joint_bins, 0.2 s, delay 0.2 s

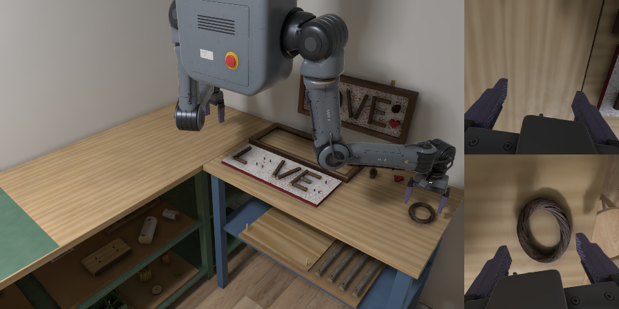R joints 4 4 47 84 -21 -89 -35, 343 -535 50, 0 0 -100, 15 -99 0, 94. L joints -16 -9 29 120 -1 -101 -38, 286 389 129, 0 0 -100, -14 -99 0, 94. Torso joints 645. Base. Camera -830 -703 869, 64 57 -52, 65 -76 -2

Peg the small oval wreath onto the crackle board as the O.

128 128 128 128 128 128 128 255 128 128 128 128 128 128 128 255 128 128 128 128
